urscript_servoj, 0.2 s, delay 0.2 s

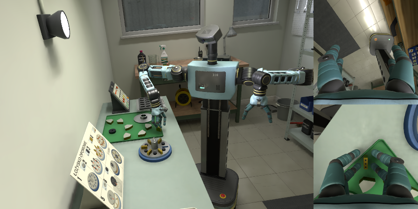R joints 61 98 -81 138 -95 65 -128, 307 -293 59, 4 19 -98, 98 -21 0, 24, tips 19 -20 131, 19 20 131, -19 20 131, -19 -20 131. L joints 139 86 -124 135 -77 98 -41, 330 300 208, 0 0 -100, 0 -100 0, 112, tips 19 66 131, 19 -66 131, -19 -66 131, -19 66 131. Torso joints 727. Base. Camera 1500 289 783, -82 -41 -40, -41 91 -8
servoj([1.0621, 1.7058, -1.4096, 2.4125, -1.6621, 1.1382, -2.2345]) # right
rq_move(201) # right
set_thumb([0.019, -0.020, 0.131]) # right
set_index([0.019, 0.020, 0.131]) # right
set_middle([-0.019, 0.020, 0.131]) # right
set_ring([-0.019, -0.020, 0.131]) # right
servoj([2.4271, 1.4965, -2.1641, 2.3504, -1.3453, 1.7165, -0.7191]) # left
rq_move(0) # left
set_thumb([0.019, 0.066, 0.131]) # left
set_index([0.019, -0.066, 0.131]) # left
set_middle([-0.019, -0.066, 0.131]) # left
set_ring([-0.019, 0.066, 0.131]) # left
set_torso([0.727])
set_base([0.000, 0.000, 0.0000])

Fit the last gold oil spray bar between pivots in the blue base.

servoj([1.0234, 1.6860, -1.4426, 2.3833, -1.7014, 1.0812, -2.2392]) # right
rq_move(200) # right
